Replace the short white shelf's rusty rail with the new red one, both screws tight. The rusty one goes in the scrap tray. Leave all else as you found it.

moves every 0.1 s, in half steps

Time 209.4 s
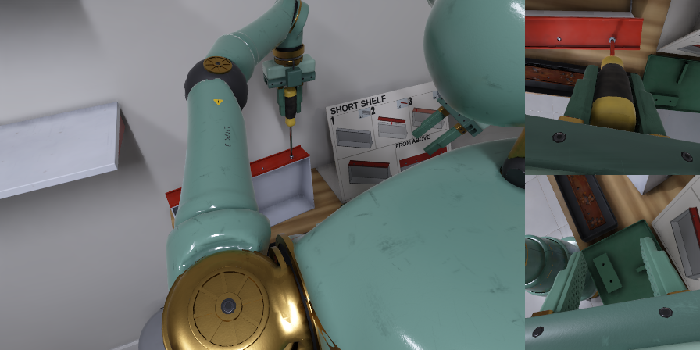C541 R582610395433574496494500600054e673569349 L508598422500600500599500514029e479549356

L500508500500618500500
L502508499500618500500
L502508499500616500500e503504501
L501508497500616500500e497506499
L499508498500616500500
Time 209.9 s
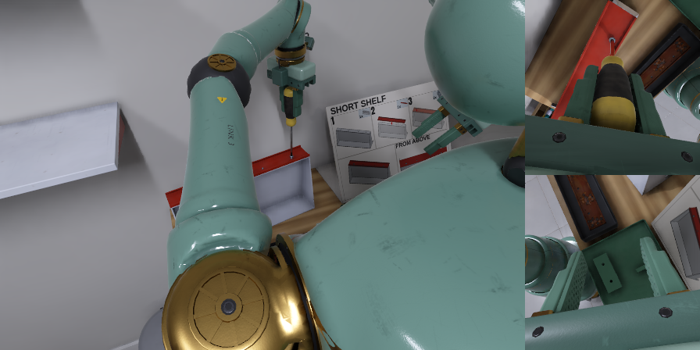C541 R582610395433574496494500600054e673569349 L509598422500600500560500420029e480549356

L499508498500618500500
L499508498500618500500
L499508498500618500500
L498508497500616500500
L498508497500616500500
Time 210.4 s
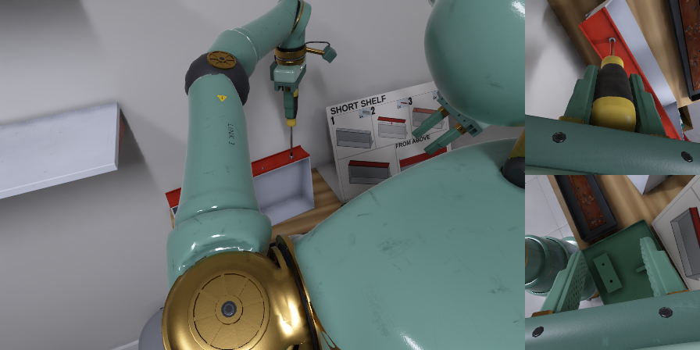C541 R582610394433574496494500600054e673569349 L509598421500600500458500409029e479547356

L499508498500608500500
L499508498500570500500
L500508500500528500500
hold
hold
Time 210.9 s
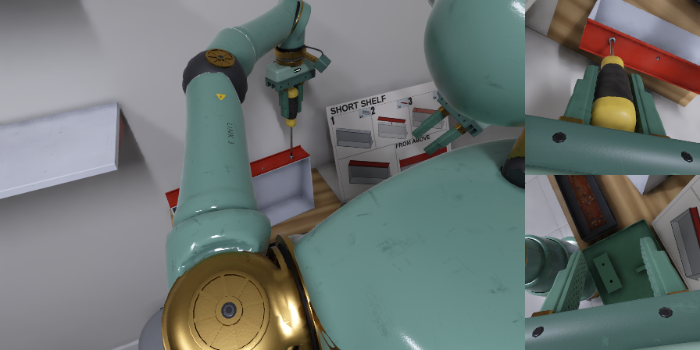C541 R582610394433574496494500600054e673569349 L509598421500600500419500442029e479547356

L500498500
L500490500498492501500
L500488500498452501500
L500492500500408500500
L500496500500386500500
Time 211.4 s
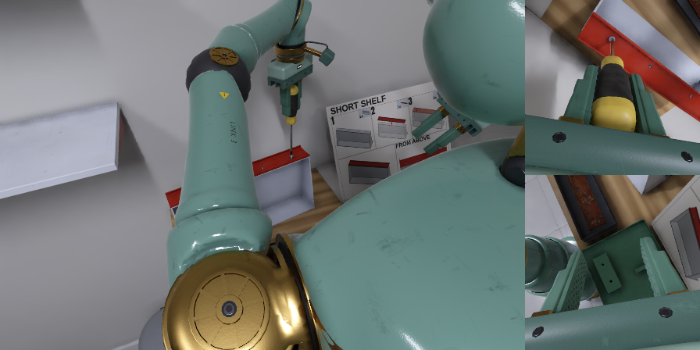C541 R582611395433574496494500600054e673569349 L509597421500600500443500418029e480546356

L500498500500382500500
L501500502498382501500
L499500503498384501500
L498498501499382503500
L498498501501382502500e495510503
